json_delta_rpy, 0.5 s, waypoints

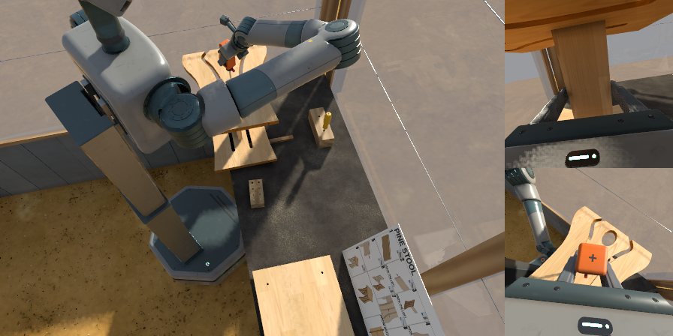R 439 121 1166, -1 58 -82, 100 3 0, 42. L 419 81 883, 87 -49 1, -49 -87 -1, 100. Base. Camera -110 -730 2099, 29 39 -88, 75 -66 -5

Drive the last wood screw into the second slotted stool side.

{"right": {"position": {"x": 11.3, "y": -8.7, "z": 22.2}, "rotation": {"roll": 0.0, "pitch": 0.3, "yaw": -4.4}, "grip": 0.25}, "left": {"position": {"x": 0.2, "y": 0.7, "z": 1.2}, "rotation": {"roll": 1.5, "pitch": -1.2, "yaw": 0.0}, "grip": 0.70}, "base": {"forward": -0.1, "left": 0.0, "turn_left": 0.0}}
